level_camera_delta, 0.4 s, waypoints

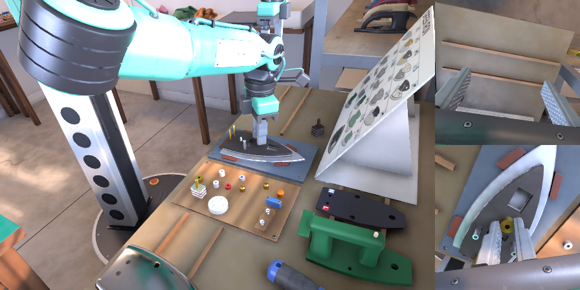R 61 403 580, -3 100 0, 18 0 -98, 17. L 128 267 827, -1 100 0, 48 0 88, 91. Base. Camera 1254, -6 58 81, 99 11 0

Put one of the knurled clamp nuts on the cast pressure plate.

R500506501498564499497
